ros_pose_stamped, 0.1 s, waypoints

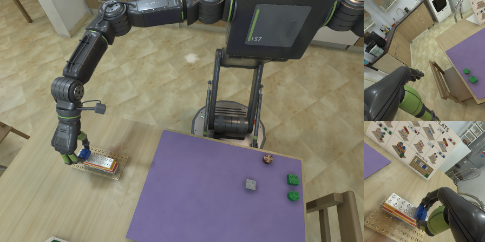R 514 -592 110, 0 1 -100, 99 -16 0, 26, tips 15 26 124, 24 67 125, 6 67 125, -10 43 56, -22 41 51. L 446 284 305, 0 0 -100, -100 0 0, 96, tips 15 12 123, 21 -106 124, 4 -106 125, -13 -107 122, -28 -104 102. Base. Camera 746 -232 738, -53 -7 -85, -11 99 -1
right_pose: {position: {x: 0.5136, y: -0.5921, z: 0.1100}, orientation: {x: -0.763, y: -0.646, z: -0.005, w: 0.003}}
right_gripper: {position: 0.0258}
right_thumb: {thumb_x: 0.0153, thumb_y: 0.0260, thumb_z: 0.1243}
right_index: {index_x: 0.0244, index_y: 0.0666, index_z: 0.1255}
right_middle: {middle_x: 0.0063, middle_y: 0.0670, middle_z: 0.1249}
right_ring: {ring_x: -0.0102, ring_y: 0.0429, ring_z: 0.0558}
right_little: {little_x: -0.0219, little_y: 0.0415, little_z: 0.0509}
left_pose: {position: {x: 0.4460, y: 0.2845, z: 0.3048}, orientation: {x: 0.707, y: -0.707, z: 0.001, w: 0.002}}
left_gripper: {position: 0.0960}
left_thumb: {thumb_x: 0.0150, thumb_y: 0.0120, thumb_z: 0.1231}
left_index: {index_x: 0.0211, index_y: -0.1057, index_z: 0.1242}
left_middle: {middle_x: 0.0040, middle_y: -0.1062, middle_z: 0.1253}
left_ring: {ring_x: -0.0126, ring_y: -0.1069, ring_z: 0.1215}
left_little: {little_x: -0.0281, little_y: -0.1044, little_z: 0.1022}
base: {forward: 0.0000, left: 0.0000, turn_left: 0.000}

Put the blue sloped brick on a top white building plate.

right_pose: {position: {x: 0.5150, y: -0.5940, z: 0.1042}, orientation: {x: -0.765, y: -0.644, z: -0.010, w: 0.008}}
right_gripper: {position: 0.0107}
right_thumb: {thumb_x: 0.0182, thumb_y: 0.0521, thumb_z: 0.1153}
right_index: {index_x: 0.0220, index_y: 0.0526, index_z: 0.1216}
right_middle: {middle_x: 0.0056, middle_y: 0.0541, middle_z: 0.1201}
right_ring: {ring_x: -0.0097, ring_y: 0.0416, ring_z: 0.0568}
right_little: {little_x: -0.0212, little_y: 0.0408, little_z: 0.0516}
left_pose: {position: {x: 0.4461, y: 0.2843, z: 0.3048}, orientation: {x: 0.707, y: -0.707, z: -0.001, w: 0.000}}
base: {forward: 0.0000, left: 0.0005, turn_left: 0.000}
